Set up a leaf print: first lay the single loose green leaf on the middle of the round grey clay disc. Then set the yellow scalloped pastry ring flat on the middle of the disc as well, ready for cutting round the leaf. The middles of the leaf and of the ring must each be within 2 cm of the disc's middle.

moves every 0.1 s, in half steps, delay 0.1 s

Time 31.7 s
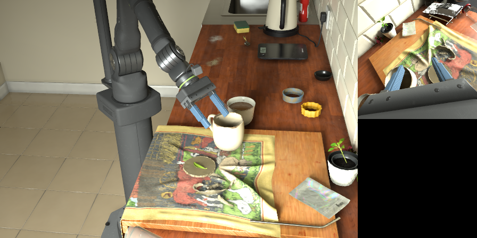C531 R521674532556564448432500426073

R589498569500480500509
R589500569501480498500
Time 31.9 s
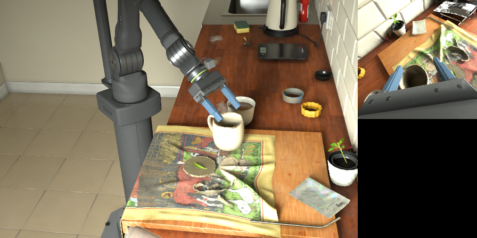C531 R531673540559564452437500422081

R589500569501480498508
R589500569500480500500
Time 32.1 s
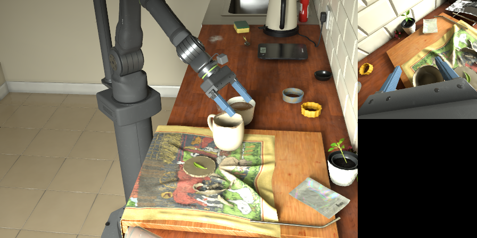C531 R543673549564564457445500417098

R587500568500482500500
R587500570500482500500
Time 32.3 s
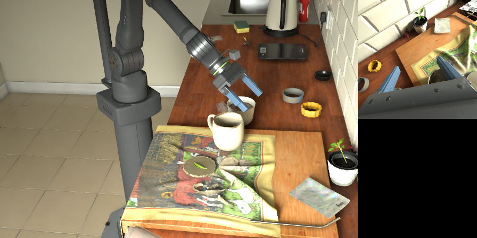C531 R550674555566564461449500414098

R589504571500480500500
R587510568501482498500
